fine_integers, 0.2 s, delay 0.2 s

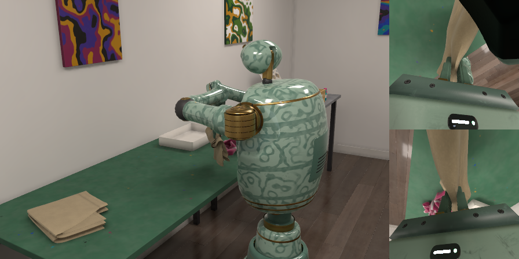R 485 -322 216, 10 -10 -99, 76 65 1, 13. L 391 -187 218, 12 -12 -99, -76 -65 -2, 14. Base. Camera -504 1403 764, 52 -81 -27, -84 -53 -3
48516,-32182,21565,12678,27280,-757,1315,39108,-18684,21769,27945,-12853,2467,1430,0,0,0

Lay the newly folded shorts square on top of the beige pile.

48504,-32192,21597,12641,27286,-760,731,39082,-18678,21817,28009,-12737,2463,778,361,345,84
